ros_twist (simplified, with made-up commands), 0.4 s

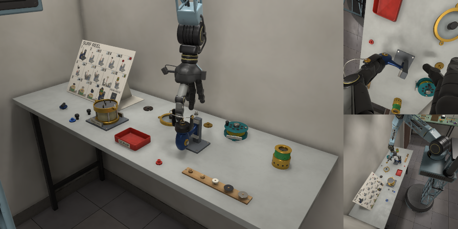R 605 -232 143, -15 -4 -99, 94 30 -15, 117, tips 0 -70 176, 30 123 158, 0 71 178, -30 123 158. Base. Camera -222 -830 619, 70 56 -44, 63 -78 0

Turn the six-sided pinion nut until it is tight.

twist: {linear: {x: 0.015, y: 0.029, z: -0.006}, angular: {x: -0.02, y: 0.04, z: 0.51}}
gripper: {position: 0.120}
thumb: {thumb_x: 0.000, thumb_y: -0.005, thumb_z: 0.000}
index: {index_x: 0.000, index_y: 0.000, index_z: 0.000}
middle: {middle_x: 0.000, middle_y: 0.000, middle_z: 0.000}
ring: {ring_x: 0.000, ring_y: 0.000, ring_z: 0.000}
cmd_vel: {linear: {x: 0.000, y: 0.000}, angular: {z: 0.000}}
